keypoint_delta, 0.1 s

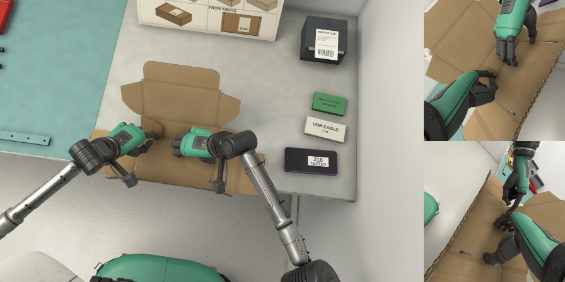R -19 1012 324, 2 100 9, -96 -1 27, 71, tips 14 4 124, 20 91 125, 4 89 125, -13 90 122, -27 90 109. L -169 1008 339, 2 100 2, -59 3 -81, 0, tips 32 -78 95, 29 -106 123, 5 -40 64, -10 -37 59, -22 -38 54. Base. Camera 1829, 2 94 34, 100 -3 0

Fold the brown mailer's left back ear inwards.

R502512501508499498495500499t492495499i501503500m501501501r500500500l499502499 L495498501496500498496501497t500499500i500495498m500500500r500500500l500500500 B500500500
